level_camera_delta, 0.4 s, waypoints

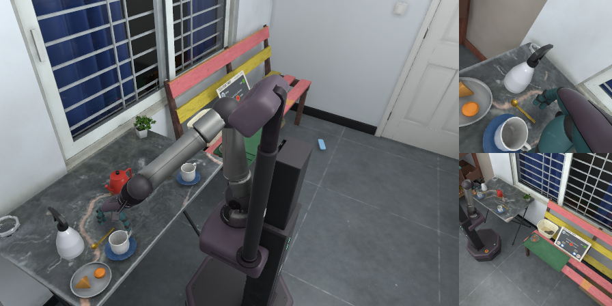R -337 889 702, 0 100 0, -95 0 30, 84, tips 15 -2 124, 24 96 126, 6 96 126, -10 40 66, -22 39 59. Base. Camera 1771, 4 62 79, 100 -7 0

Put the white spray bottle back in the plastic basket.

R482437498501457500501i500501500m500500500r500500499l500500500 B500501500
